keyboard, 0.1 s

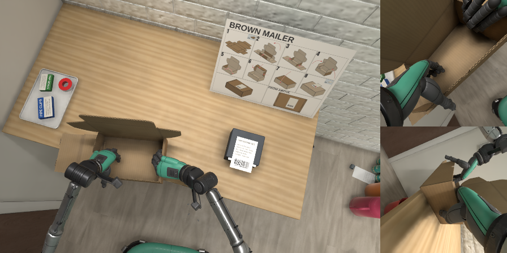R -93 991 133, -19 80 56, -98 -19 -7, 3, tips 14 40 123, 22 59 124, 3 59 124, -13 59 120, -27 61 109. L -285 991 95, -9 95 -29, -28 -31 -91, 92, tips 14 11 123, 21 -93 126, 4 -98 126, -12 -94 122, -28 -94 107. Base. Camera 1874, 0 97 25, 100 0 0

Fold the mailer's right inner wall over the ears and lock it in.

R> x3 L> a1 w1 x18
